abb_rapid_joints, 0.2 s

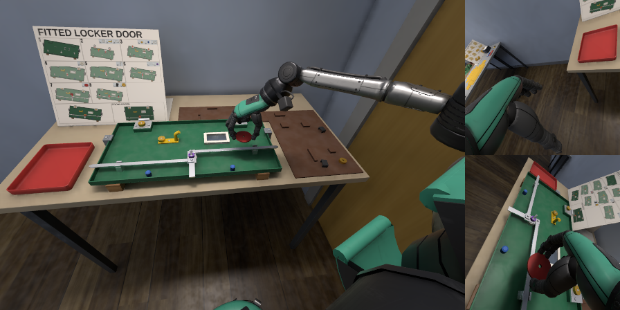R joints 99 76 -101 96 114 -53 -43, 503 -324 120, 0 -1 -100, 60 80 -1, 45, tips 15 16 124, 24 76 125, 6 76 125, -10 43 56, -22 42 51. L joints 70 106 -49 131 77 -73 51, 399 399 260, 1 0 -100, -94 -34 -1, 96, tips 15 12 123, 21 -106 124, 4 -106 125, -13 -107 122, -28 -104 102. Torso joints 266. Base. Head -30 40. Camera 118 -42 498, 60 -38 -70, -49 -87 5
T_ROB_R: MoveAbsJ [98.8,76.3,-100.6,96.2,114.0,-53.0,-43.2], vmax, fine, tool0;
T_ROB_R: g_MoveTo 45.3;
T_ROB_R: Set_thumb [15.0,15.9,124.5];
T_ROB_R: Set_index [23.9,76.3,125.4];
T_ROB_R: Set_middle [6.4,76.0,125.2];
T_ROB_R: Set_ring [-9.9,42.6,55.8];
T_ROB_R: Set_little [-21.8,41.6,50.7];
T_ROB_L: MoveAbsJ [70.1,105.7,-49.0,130.9,77.5,-72.7,51.4], vmax, fine, tool0;
T_ROB_L: g_MoveTo 96.0;
T_ROB_L: Set_thumb [15.1,12.0,123.1];
T_ROB_L: Set_index [21.1,-105.7,124.2];
T_ROB_L: Set_middle [4.0,-106.2,125.3];
T_ROB_L: Set_ring [-12.5,-106.9,121.5];
T_ROB_L: Set_little [-28.1,-104.4,102.2];
Set_torso [266.2];
Set_base [0.0,0.0,0.0];
Set_head [-29.7,39.6];

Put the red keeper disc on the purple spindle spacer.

T_ROB_R: MoveAbsJ [97.4,69.1,-99.1,94.8,113.3,-52.3,-41.5], vmax, fine, tool0;
T_ROB_R: g_MoveTo 30.5;
T_ROB_R: Set_thumb [15.9,30.2,122.4];
T_ROB_R: Set_index [22.9,68.8,124.4];
T_ROB_R: Set_middle [6.3,68.5,123.5];
T_ROB_R: Set_ring [-10.2,42.0,56.0];
T_ROB_R: Set_little [-21.0,40.7,51.2];
T_ROB_L: MoveAbsJ [70.1,105.8,-49.1,130.8,77.5,-72.6,51.3], vmax, fine, tool0;
Set_head [-29.6,39.6];
